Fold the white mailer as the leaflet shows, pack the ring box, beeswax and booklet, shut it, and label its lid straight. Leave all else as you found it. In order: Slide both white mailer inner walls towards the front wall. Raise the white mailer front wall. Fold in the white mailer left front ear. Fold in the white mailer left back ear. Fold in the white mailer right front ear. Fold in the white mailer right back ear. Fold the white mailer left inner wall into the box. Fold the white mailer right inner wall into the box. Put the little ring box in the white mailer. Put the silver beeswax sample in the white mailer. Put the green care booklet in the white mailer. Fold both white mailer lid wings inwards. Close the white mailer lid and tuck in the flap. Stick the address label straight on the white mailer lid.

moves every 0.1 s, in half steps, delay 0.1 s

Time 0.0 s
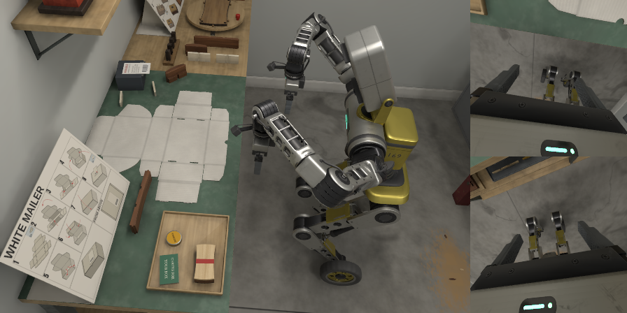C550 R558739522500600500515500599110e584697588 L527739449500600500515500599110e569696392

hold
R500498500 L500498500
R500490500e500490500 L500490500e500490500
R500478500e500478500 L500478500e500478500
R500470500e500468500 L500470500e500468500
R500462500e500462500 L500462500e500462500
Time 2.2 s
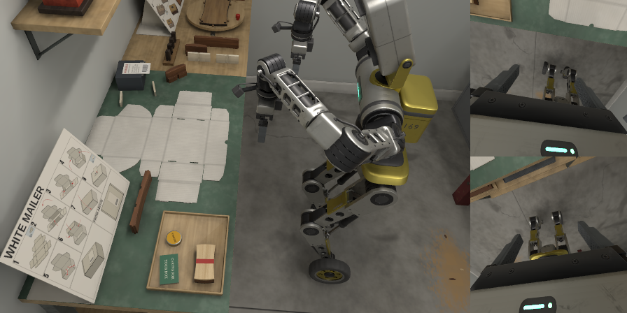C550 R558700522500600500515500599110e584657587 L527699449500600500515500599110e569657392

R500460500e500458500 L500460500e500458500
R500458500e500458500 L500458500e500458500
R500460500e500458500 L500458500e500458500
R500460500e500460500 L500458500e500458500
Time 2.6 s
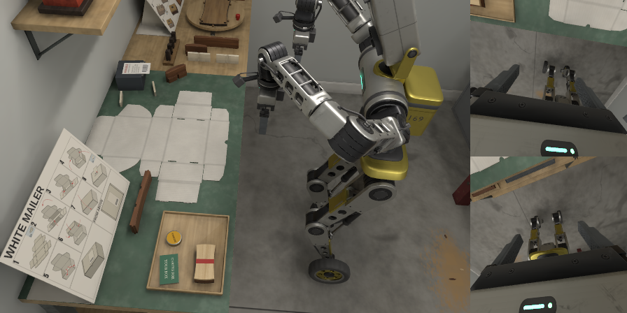C550 R558690522500600500515500599110e584648587 L527689449500600500515500599110e569648392

R500462500e500462502 L500464500e500460500
R500470500e498464502 L500470500e498464498
R500482500e498472502 L500480500e498474498
R500492500 Le500488498
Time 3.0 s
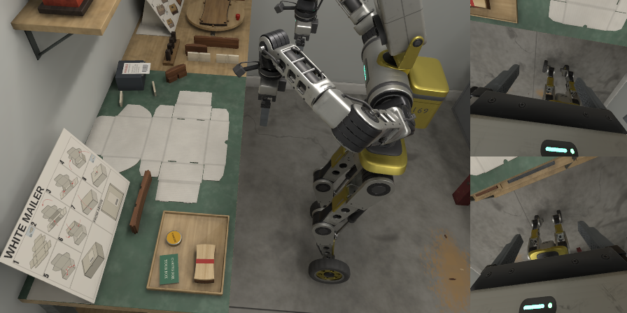C550 R558683522500600500515500599110e584640588 L527682449500600500515500599110e569639392

hold
R500498500
hold
hold
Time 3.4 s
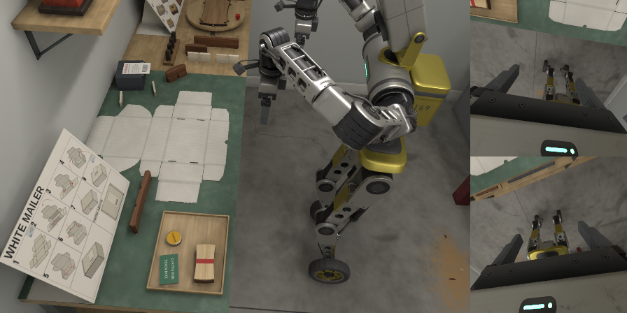C550 R558682522500600500515500599110e584638588 L527681449500600500515500599110e569638392

hold
E494513
E482537
E471560
E468567
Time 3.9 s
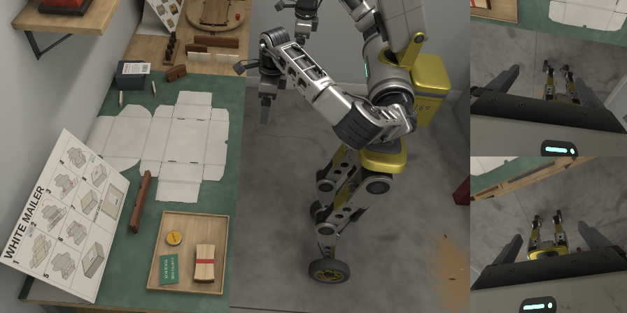C550 R558681522500600500515500599110e584638588 L527680449500600500515500599110e569638392

E476551
hold
hold
hold
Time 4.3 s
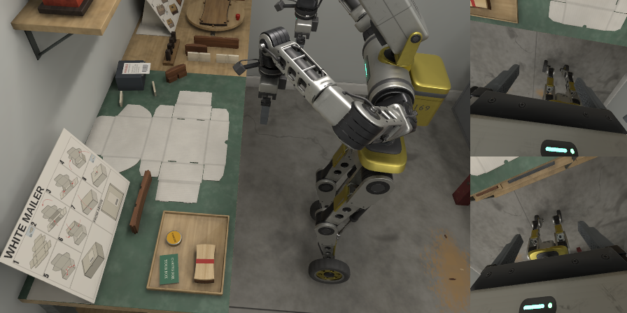C550 R558681522500600500515500599110e584638588 L527680449500600500515500599110e569638392

hold
hold
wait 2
B500500508
B500500522
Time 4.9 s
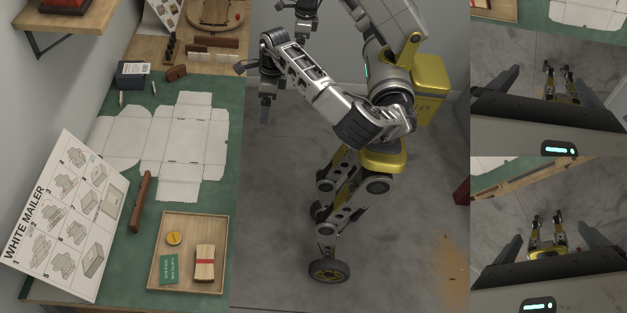C550 R558681522500600500515500599110e584638588 L527680449500600500515500599110e569638392

B500500534
B500500533
B500500519
B507500505
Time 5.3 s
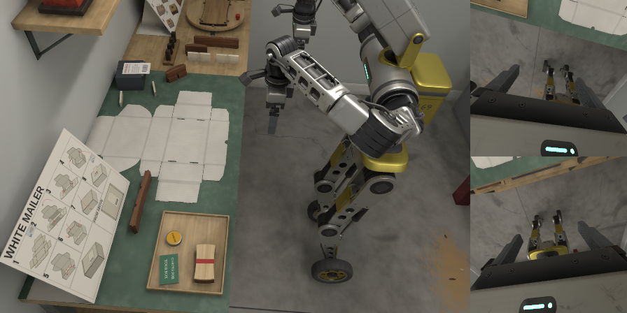C550 R555681514500600500506500600110e576638583 L531680439500600500506500600110e577638386

B520500499
B536500498
B548500499
B554500499
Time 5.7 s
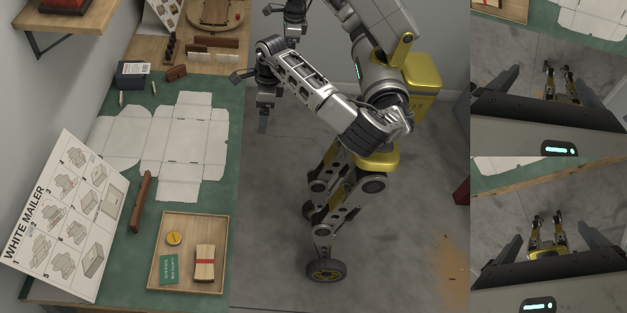C550 R545681515500600500506500600110e568638583 L521680440500600500506500600110e570638386

B553500500
B547500500
B535500500
B519500499
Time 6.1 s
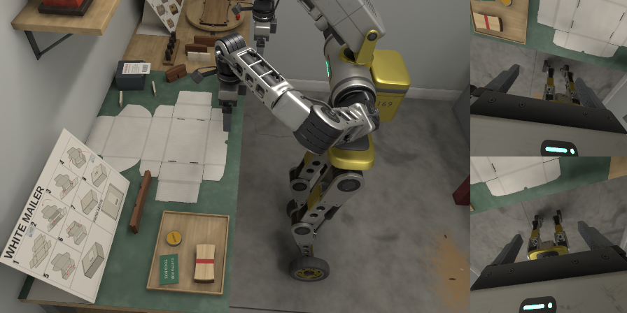C550 R523681517500600500506500600110e546638585 L498681441500600500506500600110e548638388

hold
hold
hold
hold
